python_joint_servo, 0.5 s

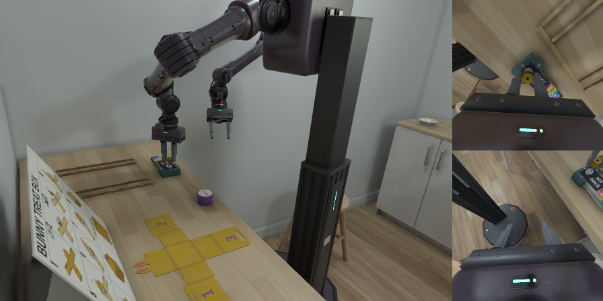R joints 72 7 -117 72 -45 31 -162, 338 85 905, -51 42 -75, 63 78 1, 59. L joints 4 70 -36 105 -64 -27 43, 324 366 884, -1 0 -100, 88 47 -1, 25. Torso joints 894. Base. Camera -582 1044 1379, 63 -68 -38, -72 -69 5
right.servo_j([1.250, 0.123, -2.039, 1.249, -0.781, 0.545, -2.834])
right.gripper.move(0.059)
left.servo_j([0.066, 1.220, -0.624, 1.826, -1.117, -0.473, 0.756])
left.gripper.move(0.025)
torso.move(0.894)
base.move(0.000, 0.000, 0.000)

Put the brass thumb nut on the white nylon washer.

left.servo_j([0.158, 1.253, -0.744, 1.832, -1.085, -0.448, 0.779])
left.gripper.move(0.013)
